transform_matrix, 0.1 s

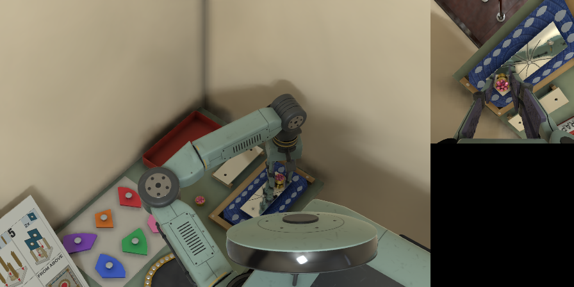R 427 -440 57, 0 0 -100, 71 70 0, 35. Base. Camera -103 618 1559, 37 -53 -76, -81 -58 1
matrix: -0.704 0.710 0.002 0.427 0.710 0.704 -0.002 -0.440 -0.002 0.000 -1.000 0.057; gripper: 0.035
base: 0.000 0.000 0.000

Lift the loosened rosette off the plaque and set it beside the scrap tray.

matrix: -0.266 0.964 0.000 0.427 0.964 0.266 -0.001 -0.440 -0.001 0.000 -1.000 0.057
